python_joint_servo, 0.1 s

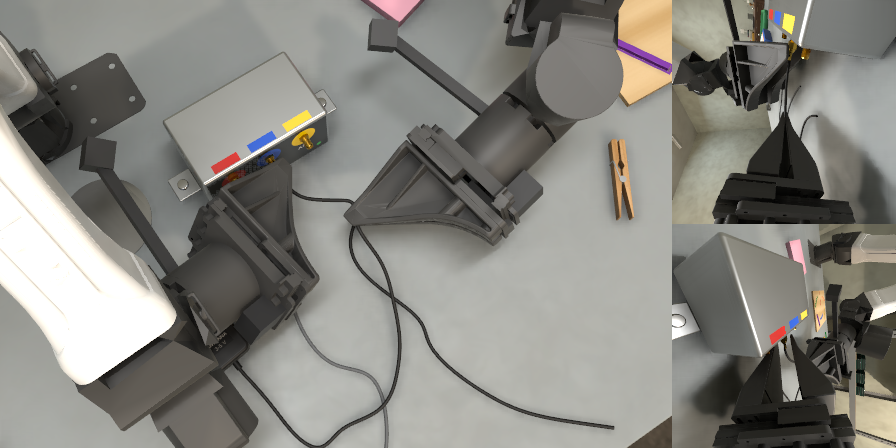R joints 3 18 131 54 26 -18, 233 -145 44, -22 89 -41, 1 42 91, 17. L joints 43 29 135 -54 54 75, 297 -104 46, 16 -95 -27, 2 27 -96, 0. Camera 459 -214 647, -26 14 -96, 54 84 -2
right.servo_j([0.051, 0.315, 2.279, 0.939, 0.462, -0.322])
right.gripper.move(0.017)
left.servo_j([0.751, 0.505, 2.349, -0.948, 0.949, 1.309])
left.gripper.move(0.000)

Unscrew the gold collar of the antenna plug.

right.servo_j([0.051, 0.306, 2.279, 0.928, 0.471, -0.297])
